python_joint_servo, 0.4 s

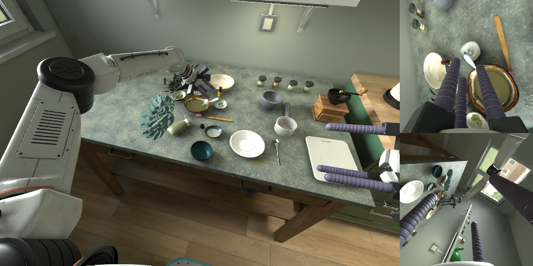R joints 145 105 45 134 129 67 -62, 414 -191 311, 13 95 -27, -94 20 26, 116. L joints 101 32 59 59 -22 -51 102, 848 171 105, 35 -54 -76, -92 -4 -40, 38. Torso joints 749. Camera 131 20 644, 63 17 -76, 26 -96 0
right.servo_j([2.539, 1.830, 0.792, 2.335, 2.248, 1.165, -1.079])
right.gripper.move(0.116)
left.servo_j([1.758, 0.560, 1.028, 1.035, -0.389, -0.887, 1.782])
left.gripper.move(0.038)
torso.move(0.749)

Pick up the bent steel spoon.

right.servo_j([2.538, 1.832, 0.792, 2.336, 2.248, 1.167, -1.079])
left.servo_j([1.703, 0.520, 1.081, 0.916, -0.305, -0.998, 1.751])
